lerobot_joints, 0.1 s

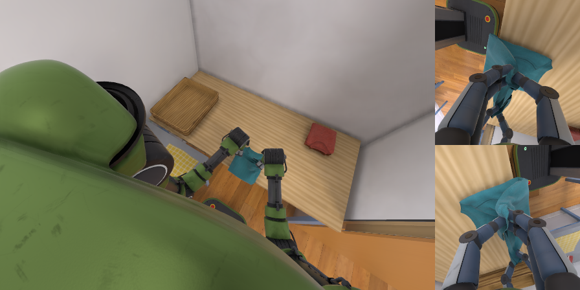R joints -30 0 105 -16 -77 -137, 451 -13 146, -12 14 -98, -97 18 14, 0, tips 0 -10 144, 12 0 147, -12 0 147. L joints -15 -6 111 -9 -74 -152, 452 116 146, -11 -14 -98, 97 18 -14, 0, tips 0 14 144, 12 1 146, -12 0 146. Torso joints 758. Base. Camera 86 35 944, 38 25 -89, 55 -84 0
{"right_j1.pos": -30.0, "right_j2.pos": -0.2, "right_j3.pos": 105.1, "right_j4.pos": -16.4, "right_j5.pos": -76.7, "right_j6.pos": -136.7, "right_grip.pos": 0, "right_thumb_x.pos": 0.0, "right_thumb_y.pos": -9.7, "right_thumb_z.pos": 144.1, "right_index_x.pos": 11.5, "right_index_y.pos": 0.3, "right_index_z.pos": 146.6, "right_middle_x.pos": -11.5, "right_middle_y.pos": -0.2, "right_middle_z.pos": 146.5, "left_j1.pos": -14.8, "left_j2.pos": -6.1, "left_j3.pos": 111.4, "left_j4.pos": -8.7, "left_j5.pos": -73.6, "left_j6.pos": -151.9, "left_grip.pos": 0, "left_thumb_x.pos": 0.0, "left_thumb_y.pos": 13.8, "left_thumb_z.pos": 144.1, "left_index_x.pos": 11.5, "left_index_y.pos": 0.8, "left_index_z.pos": 146.0, "left_middle_x.pos": -11.5, "left_middle_y.pos": 0.3, "left_middle_z.pos": 146.1, "t1.pos": 758.0, "forward.pos": 0.0, "left.pos": 0.0, "turn_left.pos": 0.0}

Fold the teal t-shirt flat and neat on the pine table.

{"right_j1.pos": -26.6, "right_j2.pos": 6.3, "right_j3.pos": 95.0, "right_j4.pos": -12.5, "right_j5.pos": -78.5, "right_j6.pos": -138.9, "right_grip.pos": 0, "right_thumb_x.pos": 0.0, "right_thumb_y.pos": 11.1, "right_thumb_z.pos": 133.0, "right_index_x.pos": 11.5, "right_index_y.pos": -17.9, "right_index_z.pos": 136.7, "right_middle_x.pos": -11.5, "right_middle_y.pos": -17.9, "right_middle_z.pos": 136.4, "left_j1.pos": -13.2, "left_j2.pos": 1.1, "left_j3.pos": 101.2, "left_j4.pos": -6.9, "left_j5.pos": -77.2, "left_j6.pos": -153.3, "left_grip.pos": 0, "left_thumb_x.pos": 0.0, "left_thumb_y.pos": -7.0, "left_thumb_z.pos": 134.3, "left_index_x.pos": 11.5, "left_index_y.pos": 17.7, "left_index_z.pos": 136.2, "left_middle_x.pos": -11.5, "left_middle_y.pos": 17.7, "left_middle_z.pos": 136.0, "t1.pos": 758.0, "forward.pos": -0.1, "left.pos": 0.0, "turn_left.pos": 0.0}
